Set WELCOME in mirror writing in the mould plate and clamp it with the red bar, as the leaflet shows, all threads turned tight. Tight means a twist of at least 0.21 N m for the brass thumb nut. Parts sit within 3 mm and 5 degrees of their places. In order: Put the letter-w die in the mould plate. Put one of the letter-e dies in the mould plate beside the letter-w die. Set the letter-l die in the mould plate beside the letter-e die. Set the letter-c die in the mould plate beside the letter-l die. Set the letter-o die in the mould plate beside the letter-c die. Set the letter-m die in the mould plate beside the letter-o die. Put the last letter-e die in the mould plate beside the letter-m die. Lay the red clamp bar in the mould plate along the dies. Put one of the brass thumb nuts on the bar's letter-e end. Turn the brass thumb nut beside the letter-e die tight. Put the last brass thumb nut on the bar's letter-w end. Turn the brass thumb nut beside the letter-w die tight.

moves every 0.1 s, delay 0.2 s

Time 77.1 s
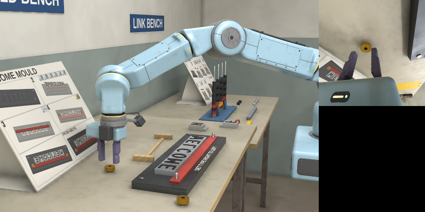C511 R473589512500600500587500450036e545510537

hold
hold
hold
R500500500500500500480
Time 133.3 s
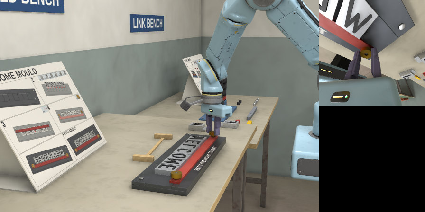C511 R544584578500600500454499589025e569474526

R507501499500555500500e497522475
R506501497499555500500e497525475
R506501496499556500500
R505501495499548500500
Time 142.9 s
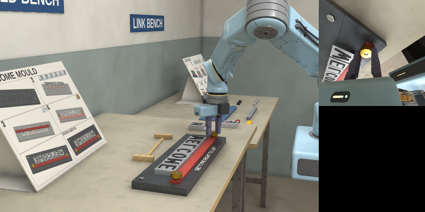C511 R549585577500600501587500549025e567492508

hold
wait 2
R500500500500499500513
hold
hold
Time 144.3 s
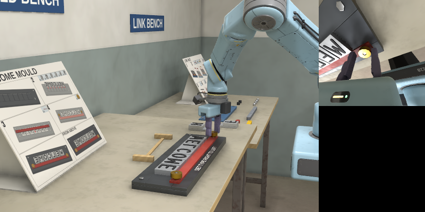C511 R548584578500600500556500583038e566487513

R492500500500444500500
R492500499500444500500
R492499497500444500500
R493499495500444500500
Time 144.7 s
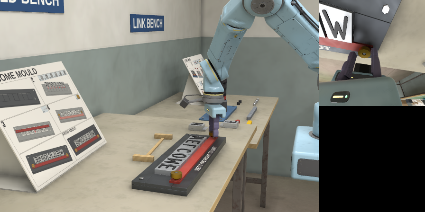C511 R545585579500600500467500594038e568476525

R494500494501445500500
R495500493501445500500
R497500492500445500500
R499500491500445500500e506488518
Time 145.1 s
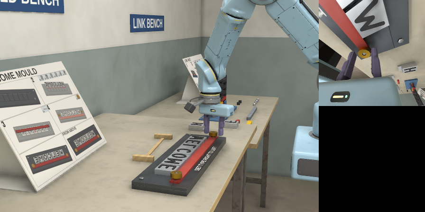C511 R542585577500600500408499538038e571469535

R501500491501445500500
R503500492501445499500
R505499494500445499500
R506500494500444500500
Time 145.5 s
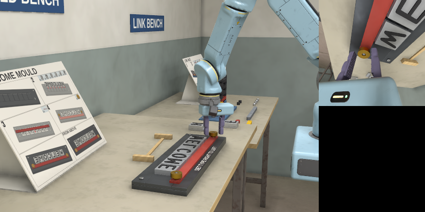C511 R542585573500600500410500457038e573464543

R507500495500444500500
R507500496500446500500
R508500498500446500500
R509499500500444500500
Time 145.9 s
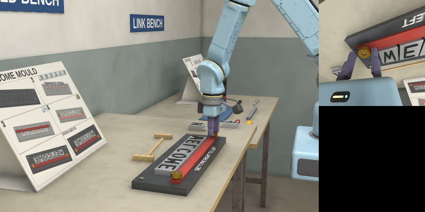C511 R544585571500600500462500407038e575461551

R509500502501445500500
R508500503501445500500
R507500505500446500500
R506500507500445500500
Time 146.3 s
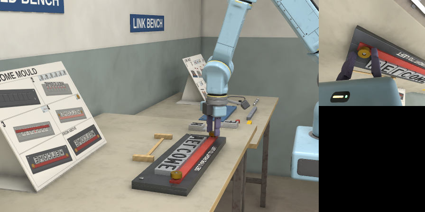C511 R548585571500600501544501410038e578458560

R505500508500445500500
R503500508500446500500e503499519
R501500509500445500500e503500519
R499500508500447500500
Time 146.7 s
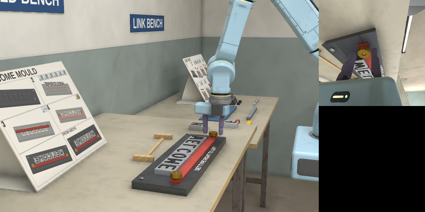C511 R550584574500600500596500472038e580457570

R496500506500457500500
R495500503500469500500
R496500501500483500500
hold
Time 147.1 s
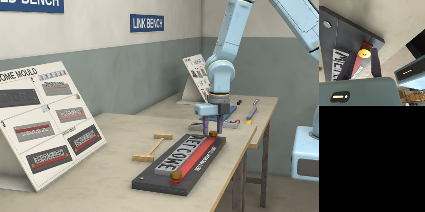C511 R549584577500600500589500546038e581458579

hold
hold
R501500498500512500478
R501500497500526500500
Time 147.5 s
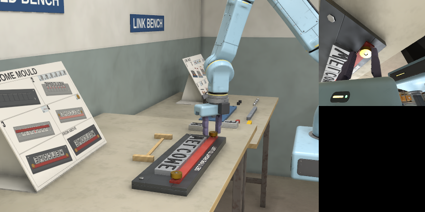C511 R549584577499600500586500550038e581458579

R500500495500539500500
R500500494500550500500
R499500494500555500500
R498500494499557500500
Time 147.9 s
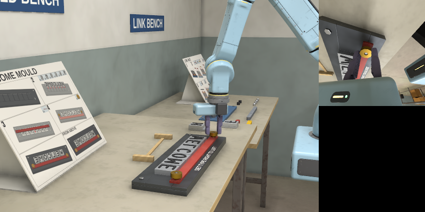C511 R549584575500600500600500498026e580457573

R496500495499558500500
R495500495500557500500e496501476
R494500497500556500500e496502475
R494500498500556500500
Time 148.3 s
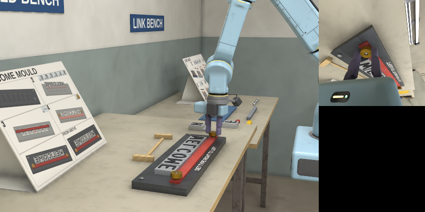C511 R548584572500600500564500423026e578458565

R493500499500556500500
R493500500500556500500
R494500502500556500500
R494500503500557500500
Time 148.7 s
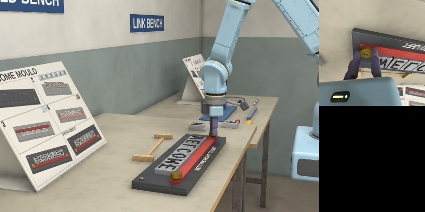C511 R546584572500600500486500401026e576459555

R495500504500557500500
R496500505500555500500
R497500506500555500500e494510475
R498500506500556500500e493512473
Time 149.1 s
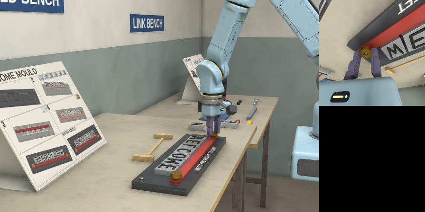C511 R543585573500600500416500445026e574462546

R500500506500556500500e494513475
R501500506500556500500e494514477
R502501506500556500500e494515477
R503501505500556500500e494516477
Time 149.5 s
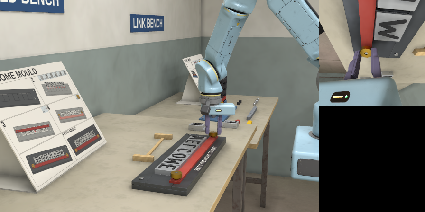C511 R543584576500600500401500516025e572466538

R504501504500556500500e494517476
R505501503500556500500e494518476
R506501502499557500500e495520476
R506501501499554500500
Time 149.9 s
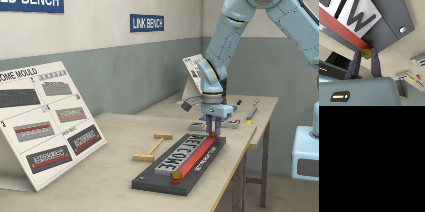C511 R545584578500600501456500590025e569475526

R505501500500544500500
R504501499500533500500
R502501499500523500500
R502501499500517500500
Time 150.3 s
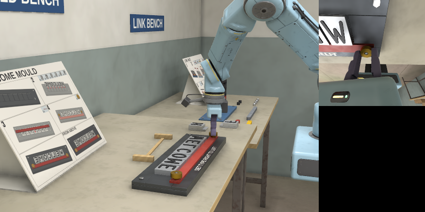C511 R547585578500600500522500598025e567482518

R502501499500516500500
R502501499500516500500
R501501498500515500500
R501501498500515500500
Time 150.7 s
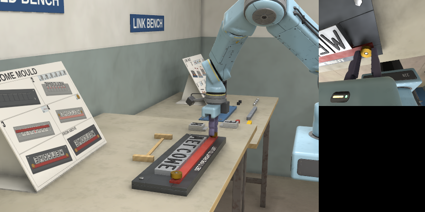C511 R547585578500600500543500590025e567484515

R501501498500516500500
R501501498500516500500
R501501498500516500500
R501501498499515500500
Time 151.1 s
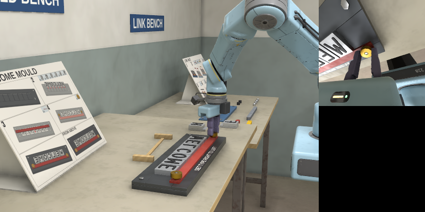C511 R548585578500600501565500576025e567488512

R501501498499509500500
R500500499500504500500
hold
hold
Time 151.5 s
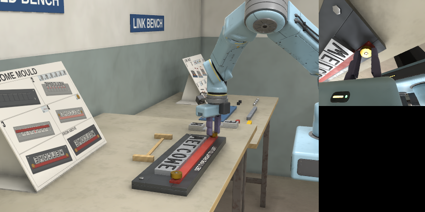C511 R548585577500600500575500566025e567489510

R500500500500500500500
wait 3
R500500500500500500510
R500500500500500500508
hold
hold
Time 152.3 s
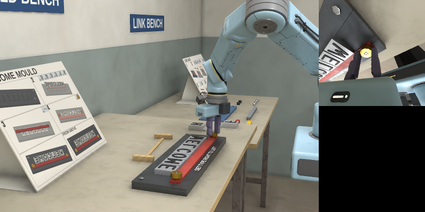C511 R548585577500600501575500566027e567489510

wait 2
R501499500
R501490500
R501478500
R502462500
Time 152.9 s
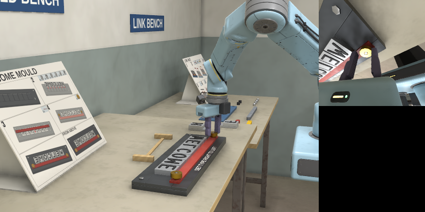C511 R549584577500600501575500566033e567489510

R503450499
R504450499
R504458499
R502472499
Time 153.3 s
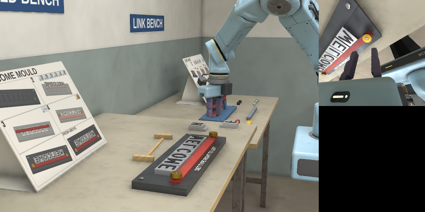C511 R550564577499600501575500566033e580475510

R501485499
R500495500
R500499500
hold
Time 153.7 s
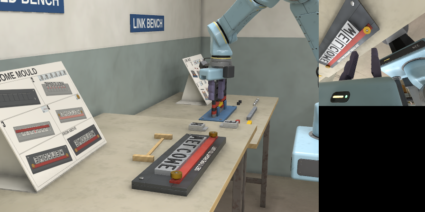C511 R550556577499600501575500566033e585470510

hold
R500500500
hold
hold
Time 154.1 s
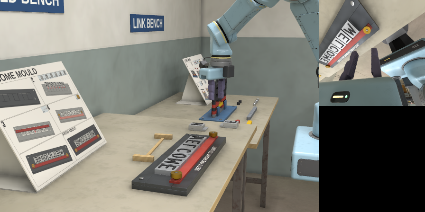C511 R550556577500600501575500566033e585470510

hold
hold
hold
hold
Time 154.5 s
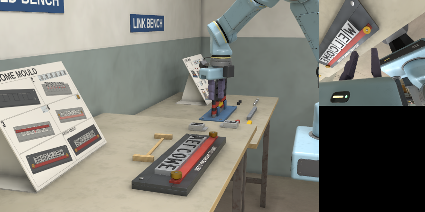C511 R550556577500600501575500566033e585470510

done
